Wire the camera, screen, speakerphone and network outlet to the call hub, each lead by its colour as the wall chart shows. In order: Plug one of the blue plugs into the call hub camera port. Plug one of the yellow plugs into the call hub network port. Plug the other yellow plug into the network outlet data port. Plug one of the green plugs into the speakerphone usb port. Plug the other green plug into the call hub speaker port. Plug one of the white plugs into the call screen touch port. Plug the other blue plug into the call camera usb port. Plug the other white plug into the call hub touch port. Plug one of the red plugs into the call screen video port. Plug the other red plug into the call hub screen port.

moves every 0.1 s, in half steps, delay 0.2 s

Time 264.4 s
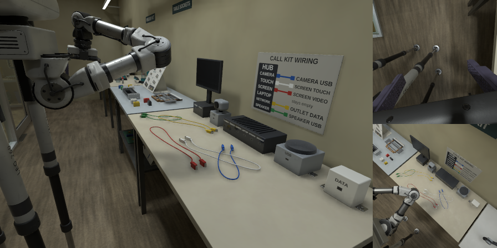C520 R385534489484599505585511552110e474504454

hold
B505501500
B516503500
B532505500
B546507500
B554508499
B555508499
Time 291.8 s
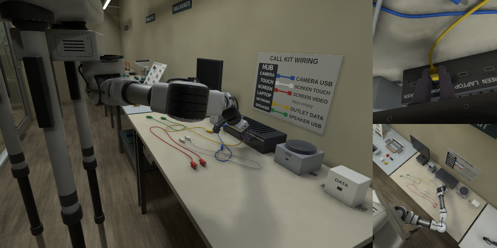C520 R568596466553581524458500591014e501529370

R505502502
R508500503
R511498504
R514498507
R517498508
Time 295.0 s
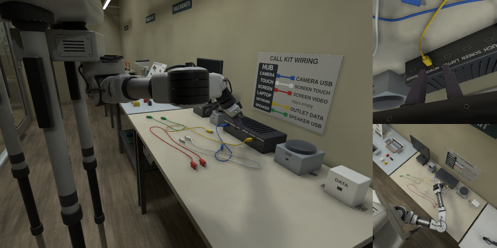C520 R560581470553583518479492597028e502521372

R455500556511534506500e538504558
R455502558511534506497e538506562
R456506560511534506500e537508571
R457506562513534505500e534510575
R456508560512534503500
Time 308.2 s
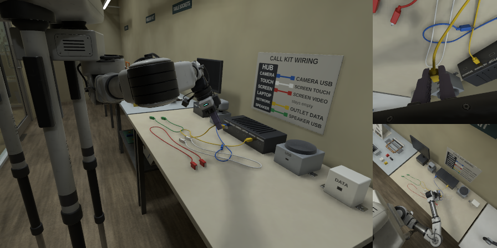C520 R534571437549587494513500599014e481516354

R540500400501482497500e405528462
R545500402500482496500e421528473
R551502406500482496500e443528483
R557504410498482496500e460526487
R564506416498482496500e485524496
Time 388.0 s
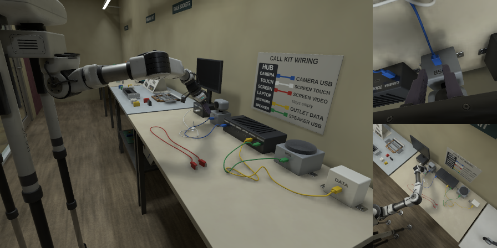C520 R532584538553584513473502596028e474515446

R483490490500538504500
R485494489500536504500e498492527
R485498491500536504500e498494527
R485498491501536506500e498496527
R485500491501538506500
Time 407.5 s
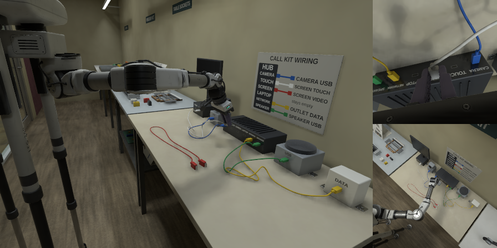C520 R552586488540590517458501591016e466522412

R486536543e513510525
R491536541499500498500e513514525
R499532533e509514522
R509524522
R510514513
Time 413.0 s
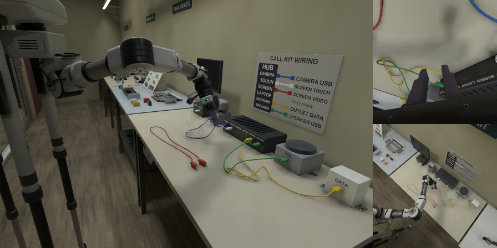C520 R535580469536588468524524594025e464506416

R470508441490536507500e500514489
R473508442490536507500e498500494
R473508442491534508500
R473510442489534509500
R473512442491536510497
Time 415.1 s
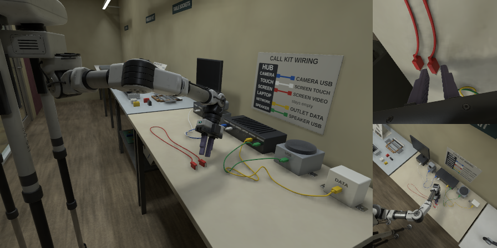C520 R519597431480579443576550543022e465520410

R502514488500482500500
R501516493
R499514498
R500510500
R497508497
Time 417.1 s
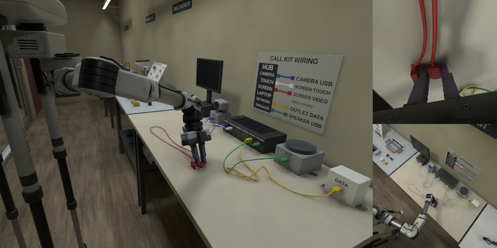C520 R516604425523591466578504562022e444519384

R500502500500500500478
hold
R500500500
hold
hold
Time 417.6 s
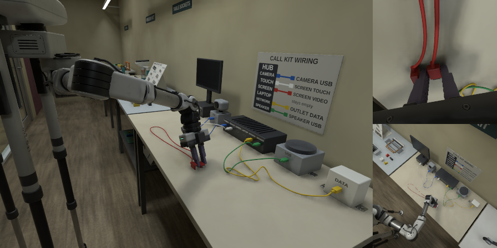C520 R516604425525591468578500562022e442519383

hold
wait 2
R498466512500496500500e496478502
R498432525500492500500e493454505
R498414531500490500500
R501416532500490500500
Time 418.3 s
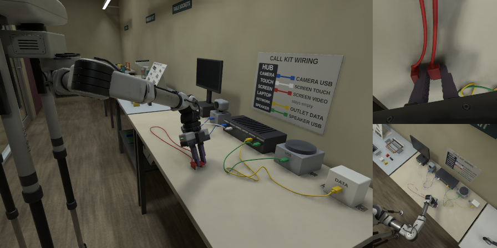C520 R516602426525591468578500563020e442518383

R502418534500490500500e497458512
R499422539500490500500e499464513
R496430552500486500500e508494509
R497440564500482500500e516502513
R496452576500478500500
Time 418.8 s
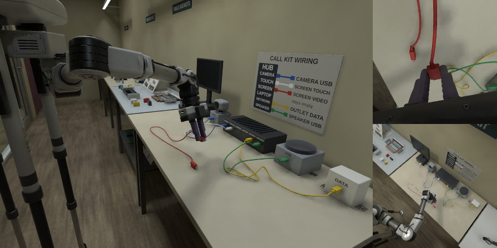C520 R516580435529591471571500570020e441506386

R495460585500476500500
R494470592500476500500e534488540
R495478596500474500500e537488545
R495484600500472500500e538492547
R493490601500472500500e539496551
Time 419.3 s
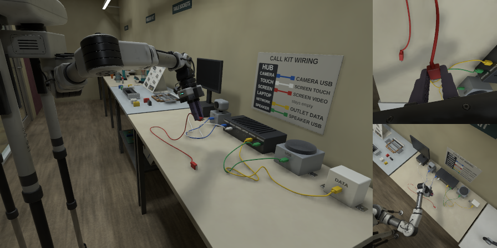C520 R514567456534591477556500583020e448504392

R493494605500472500500e541500554
R492498608503472501500e540502559
R491500611503470501500e540506563
R491502611500470500500e539510566
R491506611500470500500e537510571
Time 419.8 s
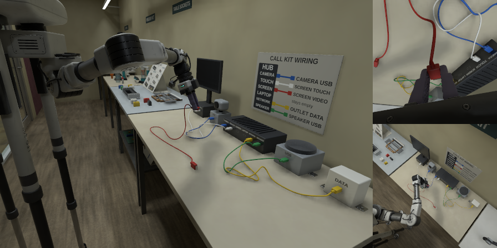C520 R513565484538591486533500594020e458503407

R493508610502470499500e533510573
R493508610502470499500e530512574
R493508610502472499500e527514578
R493510612500472500500e524516581
R493512612500472500500e520518583
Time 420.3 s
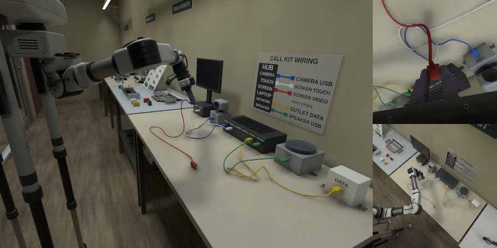C520 R510566513540592498506500600020e468506426

R495516611502472499500e517520584
R496520608502474499500e512522584
R498524607502476499500e508526586
R499528605502476499500e505532583
R502534597502480499500e501532582
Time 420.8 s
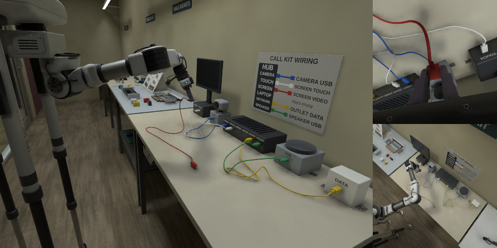C520 R509570543539592508481500598020e473511449

R505540589502484499500e496532578
R506540580502486499500e493532570
R507538571500488500500e490532563
R508534560502490499500e491530554
R507528547502494499500e490524543
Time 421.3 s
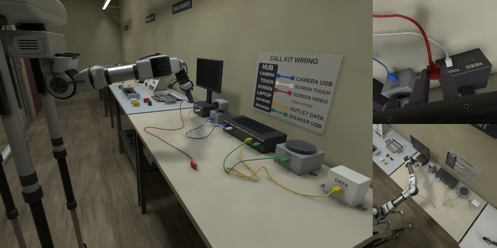C520 R509579568537592514464500593020e473519471

R504518529502496499500e493512525
R502508514
hold
hold
R500500500
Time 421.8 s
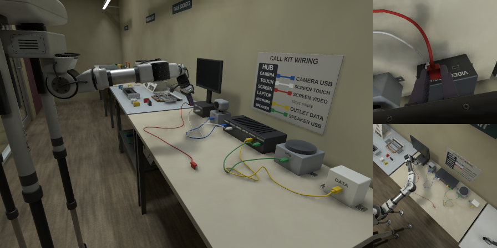C520 R511586579536592517458499591020e471524481

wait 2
R493514518
R488530538
R485538546
R489536541
R501528532499500498500
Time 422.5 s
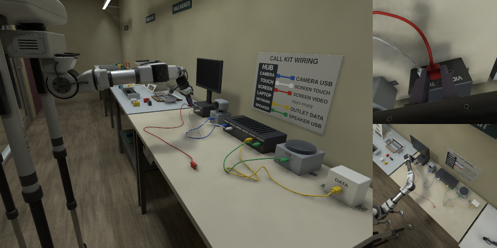C520 R509590585536592517458499591020e469527485

R510524524
R511516515
R505508507
hold
hold
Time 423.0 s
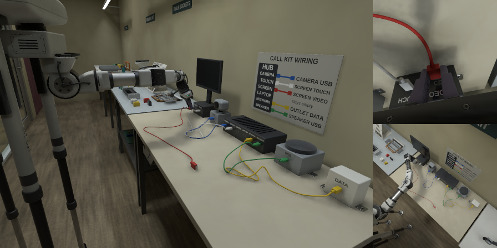C520 R510596591537591516459500591020e465532494

hold
R508498503
R513498505
R511498506
R508500503
R507500501
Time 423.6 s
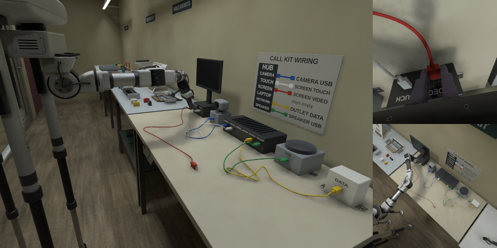C520 R512596592537591517458500591020e464533496

R505502502
R505502502
R505502502
R508502503
R511500506
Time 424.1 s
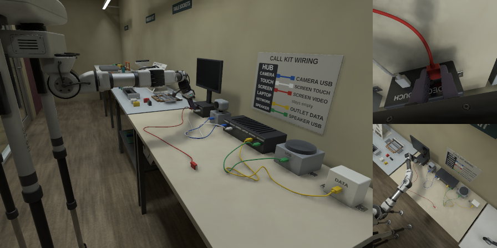C520 R513596593537591517458500591020e464533497

R514502507
R518502507
R519502509
R521502508
hold
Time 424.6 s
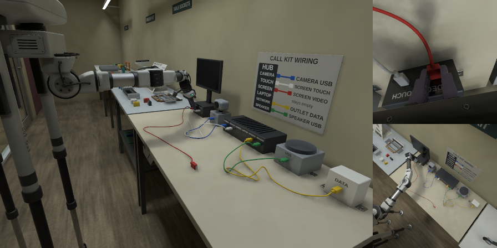C520 R515596593536592516458500591020e462534499

hold
R508502503
R500502500e511490485
R497502499504500498500
hold
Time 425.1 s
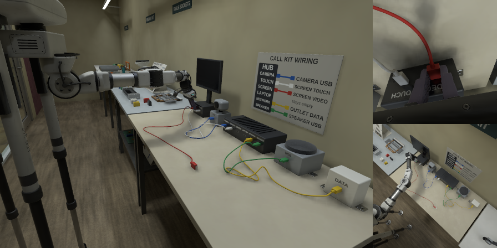C520 R515596593536592516458501591020e462534500

hold
R497500499498500501510
R497500499498500501508
hold
hold
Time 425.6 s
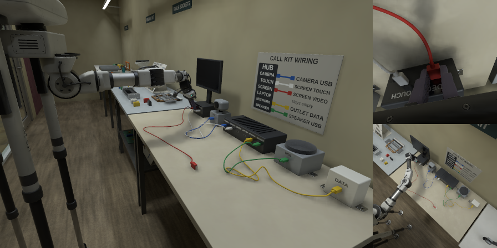C520 R515596593537591517458500591020e463533499

hold
hold
hold
hold
R486466493503504501500
R471436482503508501500
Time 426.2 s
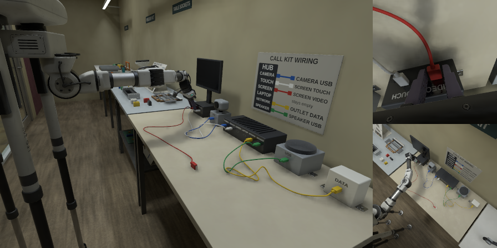C520 R514596593536592517458500591028e463533499

R469430459504512500500
R476448439505518502500e531458426
R486468421506522504500e531462415
R488480411506522504500
R491488404508524503500
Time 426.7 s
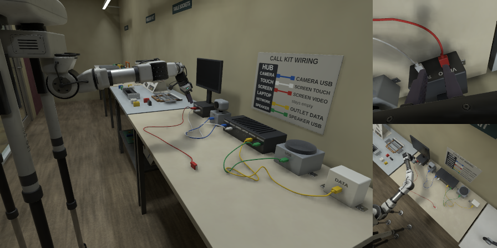C520 R508583583538591516468496595028e468525487

R495490402508524503500e520484404
R497494401508524503500e514484405
R496496399507524501500e508486407
R497498397507526501500e503488405
R498498394507526501497e497490401
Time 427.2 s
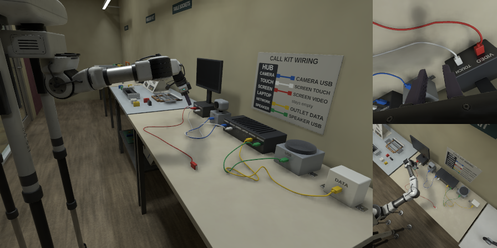C520 R506580558539591515489488599028e474519462

R498500394509526501500e492492399
R497502392509526501500e486494402
R498502390509526501500e480496402
R498502390508526499500e474496403
R498502390508526499500e467500403
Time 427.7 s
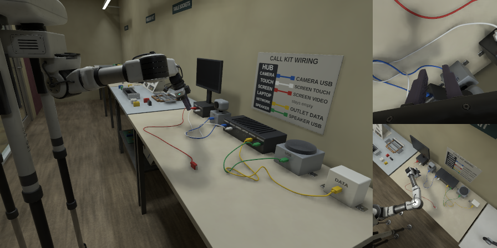C520 R506579530543589513513480597025e473516435

R498502388508526499500e461502404
R498504388508528499500e455504406
R500504387507528497500e449506406
R498506388507526497500e443506411
R498506388507526497500e435502415
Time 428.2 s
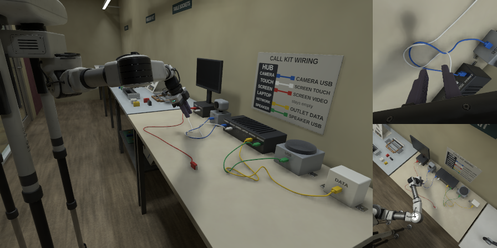C520 R505580500547588510535471589025e463516408

R500506387507528495500
R500506387507528495500
R498506388507528495500e424514430
R498508388507528495500e420510434
R498510388506528493500e416510440
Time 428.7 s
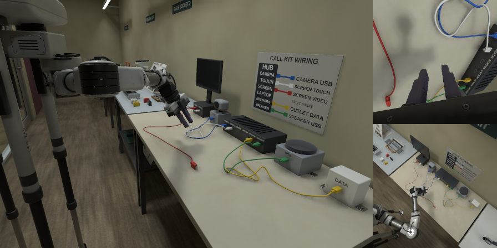C520 R504581470552585503555463575025e445519385

R500512387506526493497e411514445
R500514387506528493500e415516454
R500516389506528493500e418518461
R499528396506528493500e426528469
R501538406505526491500e439536478
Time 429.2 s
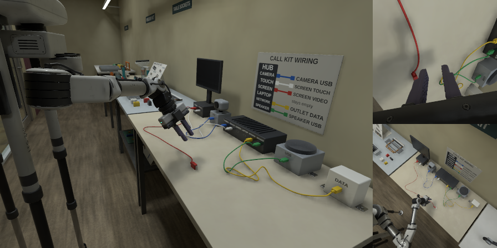C520 R504584440557582494569456557024e422523370

R504548437502518495500
R506552469501512497500
R505540491
R501520497
R500506500500502500500
